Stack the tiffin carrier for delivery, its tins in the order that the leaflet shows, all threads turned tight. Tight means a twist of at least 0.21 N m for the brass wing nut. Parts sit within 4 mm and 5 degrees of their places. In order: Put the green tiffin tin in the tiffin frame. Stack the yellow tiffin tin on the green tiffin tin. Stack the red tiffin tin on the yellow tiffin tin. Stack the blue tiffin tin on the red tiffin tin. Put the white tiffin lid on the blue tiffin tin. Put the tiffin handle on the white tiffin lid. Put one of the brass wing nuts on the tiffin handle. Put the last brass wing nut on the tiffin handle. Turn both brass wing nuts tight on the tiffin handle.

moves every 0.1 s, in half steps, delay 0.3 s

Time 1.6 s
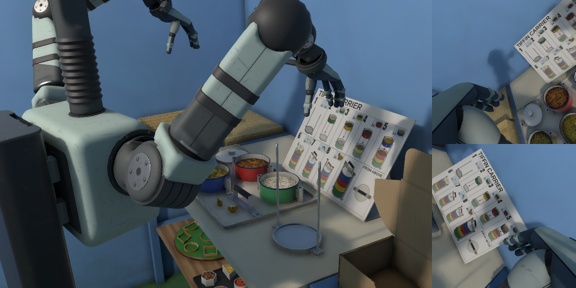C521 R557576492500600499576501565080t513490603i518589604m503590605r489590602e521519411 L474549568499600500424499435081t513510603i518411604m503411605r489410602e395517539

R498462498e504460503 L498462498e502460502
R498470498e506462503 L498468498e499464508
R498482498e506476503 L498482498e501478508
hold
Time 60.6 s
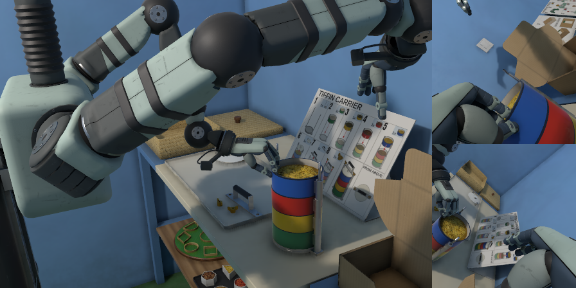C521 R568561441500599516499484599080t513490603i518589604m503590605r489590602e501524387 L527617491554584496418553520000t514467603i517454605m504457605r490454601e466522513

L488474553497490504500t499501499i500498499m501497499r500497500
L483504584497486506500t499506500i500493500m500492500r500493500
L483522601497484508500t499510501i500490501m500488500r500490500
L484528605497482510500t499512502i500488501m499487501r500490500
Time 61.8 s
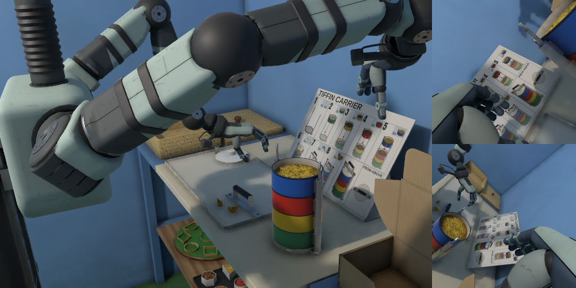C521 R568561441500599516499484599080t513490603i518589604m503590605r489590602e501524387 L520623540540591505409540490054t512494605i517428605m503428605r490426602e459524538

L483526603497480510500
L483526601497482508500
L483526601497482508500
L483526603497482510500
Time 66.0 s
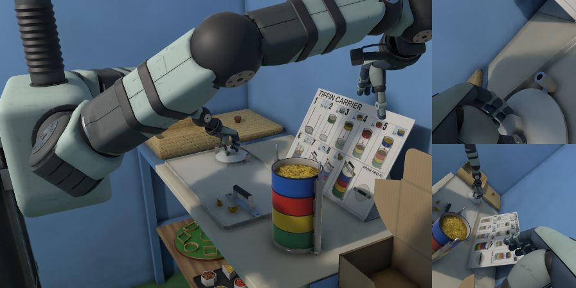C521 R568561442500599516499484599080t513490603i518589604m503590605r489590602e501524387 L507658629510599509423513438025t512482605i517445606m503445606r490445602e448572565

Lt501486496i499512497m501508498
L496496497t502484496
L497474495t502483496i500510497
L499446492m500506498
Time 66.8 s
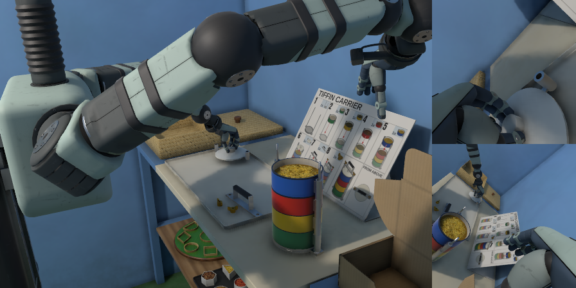C521 R568561442500599515499485599080t513490603i518589604m503590605r489590602e501524387 L507651628510599509423513438021t513479604i518446605m503445605r490451602e450560564

L524446405500506500500
L524448405500506500500
L522446404500506500500
L522446404500506500500
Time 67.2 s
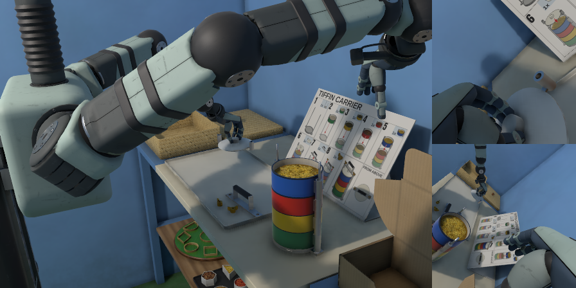C521 R568561441500599516499484599080t513490603i518589604m503590605r489590602e501524387 L512638610510599509421513441021t513479604i518446605m503445605r490451602e454540556

L522448404500506500500
L522448404500506500500
L524448405498506500500
L524448405498506500500
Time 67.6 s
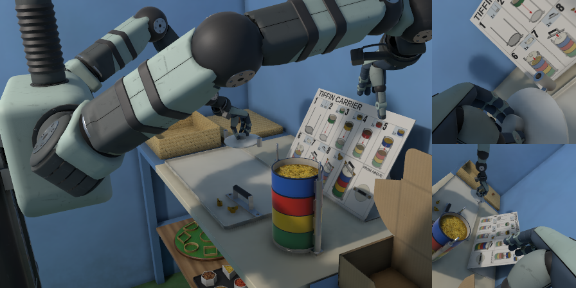C521 R568561441500599516499484599080t513490603i518589604m503590605r489590602e501524387 L517627590511599509418514444021t513479604i518446605m503445605r490451602e456526544

L522448406500506502500
L522446406500506502500
L522446404500506500500
L522448404500506500500
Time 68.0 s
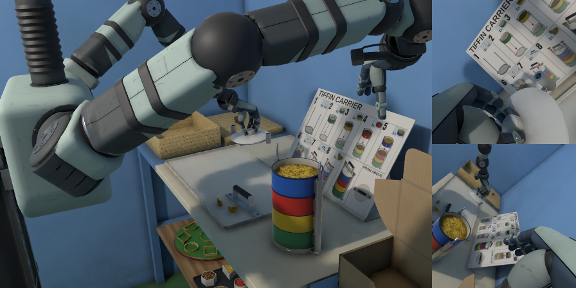C521 R568561441500599516499484599080t513490603i518589604m503590605r489590602e501524387 L522616570511599508416514448021t513479604i518446605m503445605r490451602e455516531

L522448404500506500500
L522448406500506500500
L522452406500506500500
L522456404500506500500
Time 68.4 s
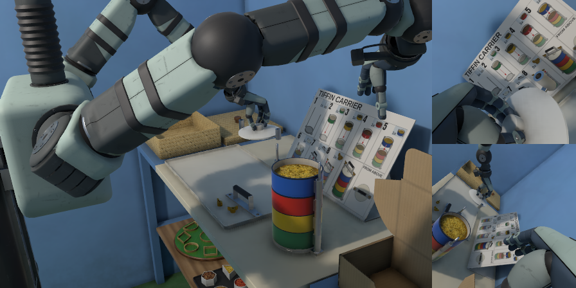C521 R568561441500599516499484599080t513490603i518589604m503590605r489590602e501524387 L528605549511599508413514452021t513479604i518446605m503445605r490451602e453508516

L523460400498506500500e495492465
L523466398498506500500e500498484
L525476399500506500500e509508493
L525488399500508500500e518518487
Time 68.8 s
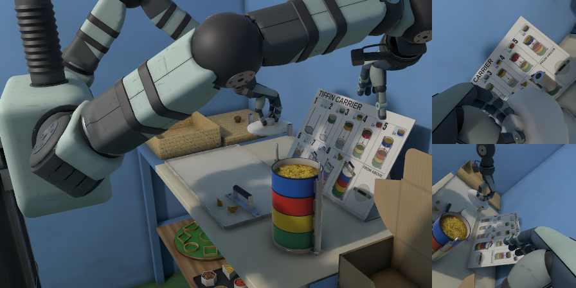C521 R568561441500599516499484599080t513490603i518589604m503590605r489590602e501524387 L533595528511599508411514456021t513479604i518446605m503445605r490451602e451505505

L523498402500508500500e528524486
L520508408500506500500e536532489
L517514426500504498500e535532485
L512516447e527528484
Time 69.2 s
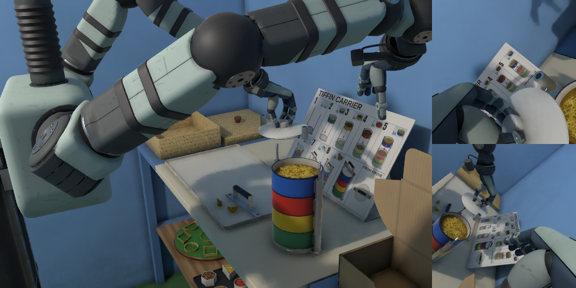C521 R568561441500599516499484599080t513490603i518589604m503590605r489590602e501524387 L539591506512599507409513460021t513479604i518446605m503445605r490451602e453507502

L504508472e517518492
L497502491498502500500e508508499
Lt500484495i499510497e504504501
hold
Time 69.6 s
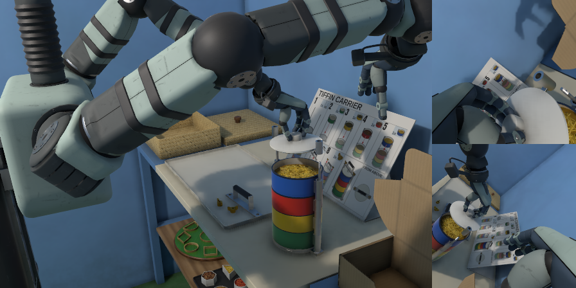C521 R568561441500599516499484599080t513490603i518589604m503590605r489590602e501524387 L543594491512599507408514463021t513479604i518446605m503445605r490451602e458512499

hold
hold
L497498504
hold
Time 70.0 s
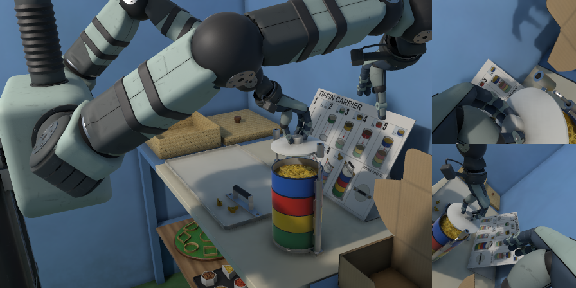C521 R568561441500599516499484599080t513490603i518589604m503590605r489590602e501524387 L543594491512599506408514463021t513479604i518446605m503445605r490451602e458512499

hold
L495496503
hold
hold
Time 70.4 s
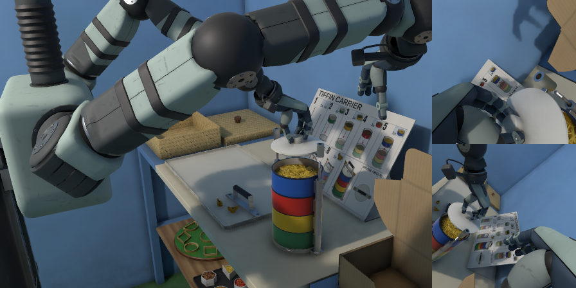C521 R568561441500599516499484599080t513490603i518589604m503590605r489590602e501524387 L543594491512599506408514463021t512479604i518446605m503445605r490451602e458512500

L496500501502500500500
L498504502
L498508502502500502500
L497508504e513512508
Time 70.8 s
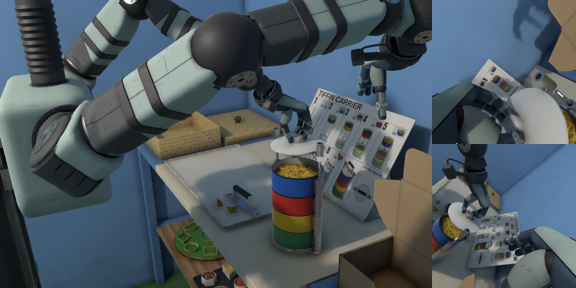C521 R568561441500599516499484599080t513490603i518589604m503590605r489590602e501524387 L543594491512599506408514463021t512479604i518446605m503445605r490451602e458512500

L497508504e514514514
L498508502500502500500e514514512
L498508502e511512506
L498508502e510510501
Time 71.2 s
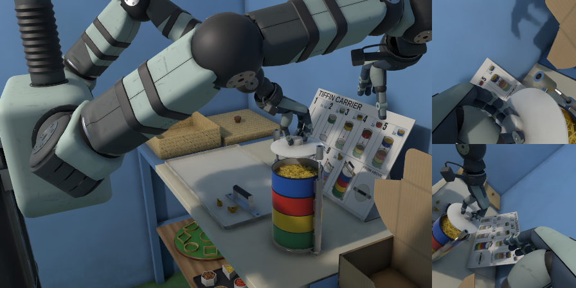C521 R568561441500599516499484599080t513490603i518589604m503590605r489590602e501524387 L543596492511599507408513463021t512479604i518446605m503445605r490451602e460514501

L496508501e508510499
L496508499e508510499
L496506501
hold
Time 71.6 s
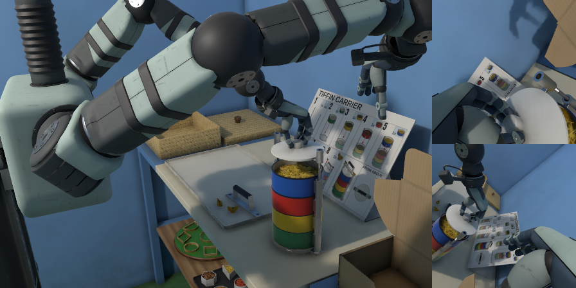C521 R568561441500599516499484599080t513490603i518589604m503590605r489590602e501524387 L543598492511599507408513464021t512479604i518446605m503445605r490451602e461515502

hold
hold
L496512501
L496526499
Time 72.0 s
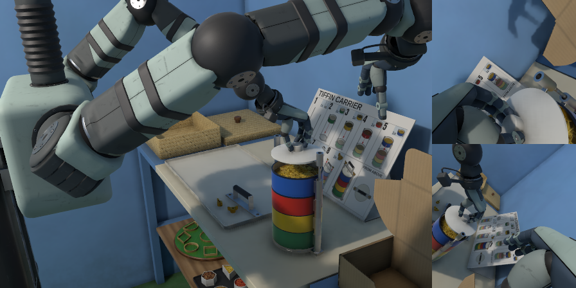C521 R568561441500599516499484599080t513490603i518589604m503590605r489590602e501524387 L543599492511599507408513464021t512479604i518446605m503445605r490451602e461515502

L498534500500500502500e521528505
L498532502e524530514
L497526504e521526511
L496518501e514518502
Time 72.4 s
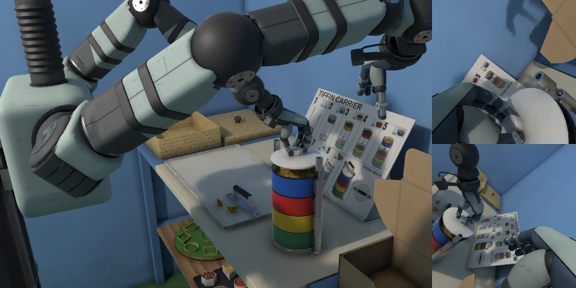C521 R568561441500599516499484599080t513490603i518589604m503590605r489590602e501524387 L543604491510599507407512464021t512479604i518446605m503445605r490451602e464518502

Le509512497
hold
hold
hold
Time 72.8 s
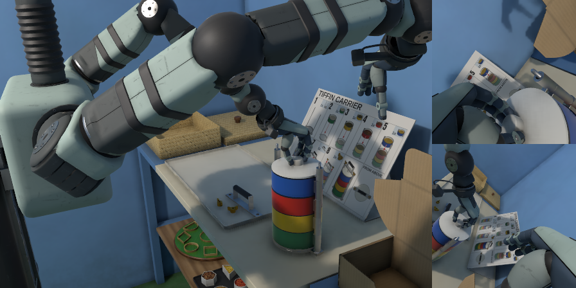C521 R568561441500599516499484599080t513490603i518589604m503590605r489590602e501524387 L543609492510599507407512464021t512479604i518446605m503445605r490451602e466521504

L498502502t501488497i499508498m501505498
Lt500496499i500503499m500502499
Lt500501500i500499500m500499500
L496496501r500499500
L493474505502498500500i500499500m500499500r500498500
L490452513t500501500i500499500m500499500
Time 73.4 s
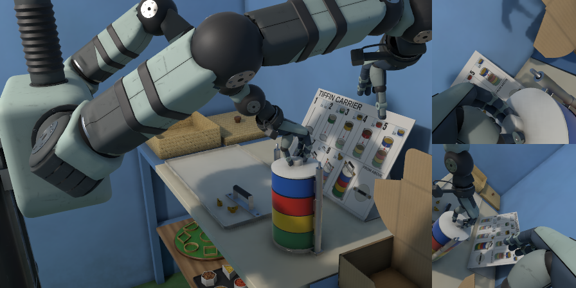C521 R568561441500599516499484599080t513490603i518589604m503590605r489590602e501524387 L543609492510599507407512464023t512481604i518445605m503445605r490451602e466521504

L473440534500498498500t500502500i500497500m500497500r500496500
L455444560498496498500t500506500i500492500m500492500r500491500
L444456577498494498500t500508500i500490500m500490500r500488500
L441472582500492498500t500508500i500490500m500490500r500485500
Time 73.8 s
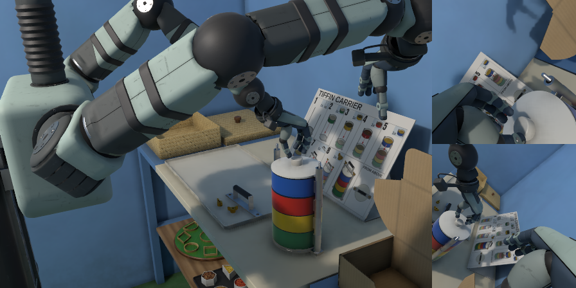C521 R568561441500599516499484599080t513490603i518589604m503590605r489590602e501524387 L541601495510599508408513463026t512482604i518444605m503443605r490449602e462515506

L444506581500492498500t500504500r500489500
L447540573500492498500r500493500
L454566564500494498500
L459580557500496498500e524536544
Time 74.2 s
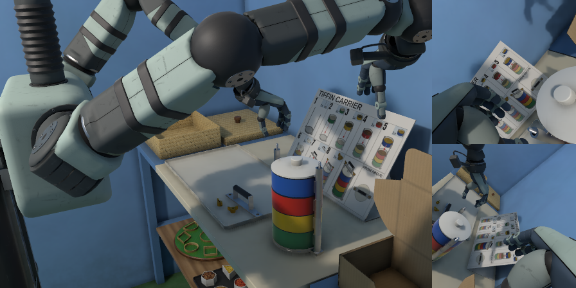C521 R567561441500599516498484599080t513490603i518589604m503590605r489590602e501524387 L529596512512599508410514459045t512490604i518433605m503432605r490434602e452508518

L464588551500496498500e532546541
L467592548500494498500e535554534
L467594544
L468592540500496498500
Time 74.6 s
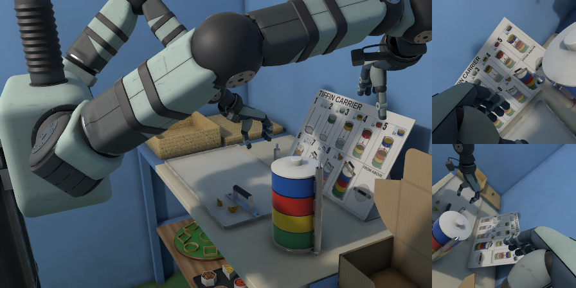C521 R568561441500599516499484599080t513490603i518589604m503590605r489590602e501524387 L521612524513599509412516455046t512490604i518432605m503431605r490431602e455514528

L470590538
L472586536500496498500
L477568531
L483550522
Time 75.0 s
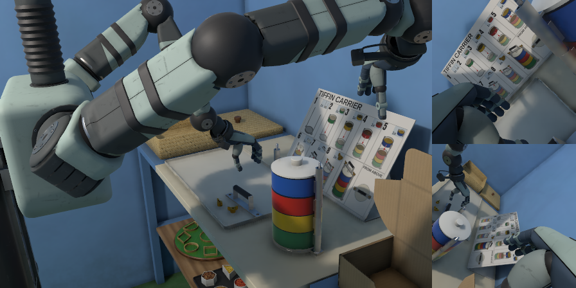C521 R568561441500599516499484599080t513490603i518589604m503590605r489590602e501524387 L514632533513599510413516453046t512490604i518432605m503431605r490431602e463527534

L490526511
hold
hold
hold
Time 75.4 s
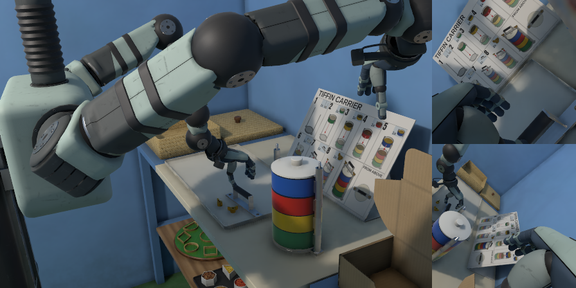C521 R568561441500599516499484599080t513490603i518589604m503590605r489590602e501524387 L511644537514599510414517452046t512490604i518432605m503431605r490431602e466536537

hold
hold
L498518502t500495500i500504500m500504500r500504500
L498536500t500494500i500505500m500505500r500505500
L498542500i500505500m500505500r500505500
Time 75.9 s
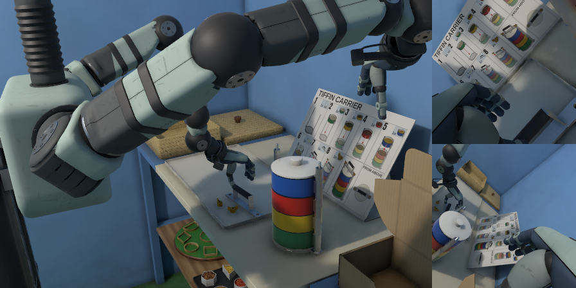C521 R568561441500599516499484599080t513490603i518589604m503590605r489590602e501524387 L511644537514599510414517452046t512490604i518432605m503431605r490431602e466536537

L500534500t500495500i500505500m500506500r500505500
L498520500i500505500m500505500r500505500
Lt500496500i500505500m500505500r500505500
Lt500496500i500505500m500506500r500505500
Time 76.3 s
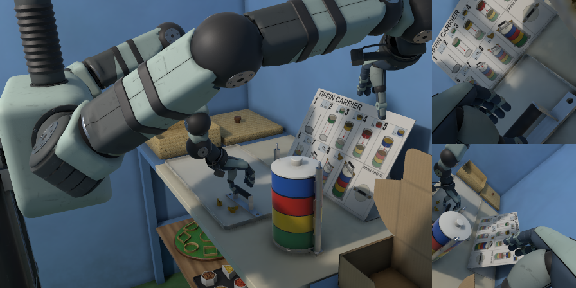C521 R568561441500599516499484599080t513490603i518589604m503590605r489590602e501524387 L511651537514599510414517452036t512485604i518436605m503436605r490436602e469543537

Lt500496500i500505500m500506500r500505500
Lt500496500i500505500m500506500r500505500
L498500502t500496500i500505500m500506500r500505500
Lt500496500i500505500m500506500r500505500
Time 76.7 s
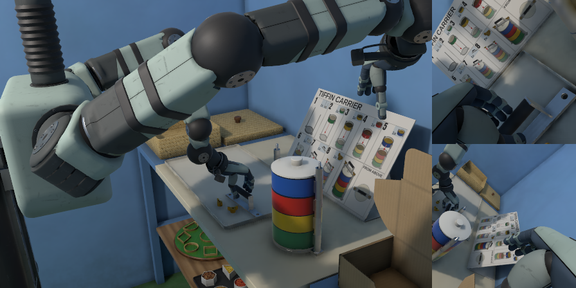C521 R568561441500599516499484599080t513490603i518589604m503590605r489590602e501524387 L511652537514599510414517452025t512480604i518442605m503443606r490442602e469544537

Lt500496500i500505500m500501500r500505500
Lt500501500i500506500r500505500
Lt500496499i500502499m500503499r500507500
Lt501488497i499506498m500506498r500502499
